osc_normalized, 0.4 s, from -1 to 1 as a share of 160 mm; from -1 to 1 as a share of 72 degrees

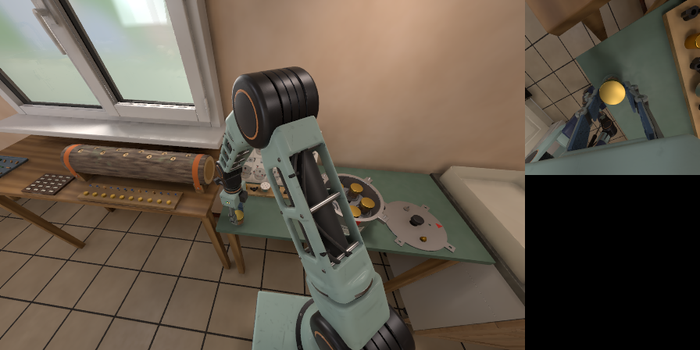R 398 293 62, 0 0 -100, 97 -24 0, 50. Base. Camera 1 144 724, 70 7 -71, 11 -99 0

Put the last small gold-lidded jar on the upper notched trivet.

[0.020, -0.125, 0.382, 0.000, 0.000, -0.102, 0.41, 0.000, 0.000, 0.000]
